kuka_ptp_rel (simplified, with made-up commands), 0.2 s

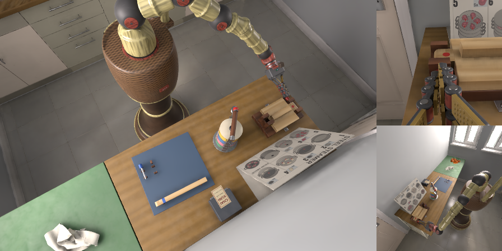R joints -61 71 50 17 88 -61 135, 617 576 61, 93 -12 -34, -12 -99 1, 0. Torso joints 438. Base. Camera 762 -248 1164, -29 21 -94, 60 80 -1

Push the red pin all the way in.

PTP_REL {A1 -0.78, A2 -1.93, A3 1.68, A4 0.95, A5 0.32, A6 -0.40, A7 0.83}
GRIP(36.0)
SET_base({forward 0.2, left 0.0, turn_left -0.09})
